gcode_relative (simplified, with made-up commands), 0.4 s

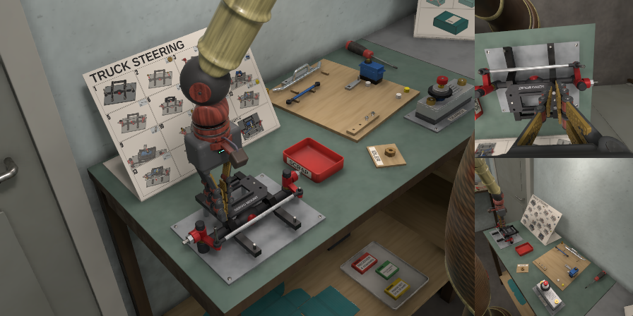R 435 443 958, -1 0 -100, -6 100 0, 8. Base. Camera -200 773 1621, 68 -40 -61, -55 -83 -7

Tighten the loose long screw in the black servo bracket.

G91 G1 X0.0 Y1.8 Z0.1 A0.2 B-0.1 C-9.6 S13.2
